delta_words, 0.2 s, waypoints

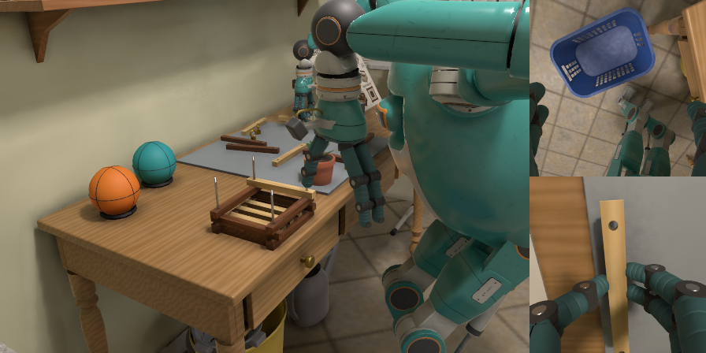R 124 459 1627, 1 100 1, -56 1 -83, 12, tips 0 -15 145, 12 13 147, -12 14 147. L 92 295 621, 0 100 0, -50 0 86, 126, tips 0 75 145, 12 -74 147, -12 -74 147. Base. Camera 514, -2 39 92, 100 5 0

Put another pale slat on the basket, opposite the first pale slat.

R left 12 up 23 near 36 tipaway 0 close 12t500524488i500481492m500481492 L right 0 B500500500
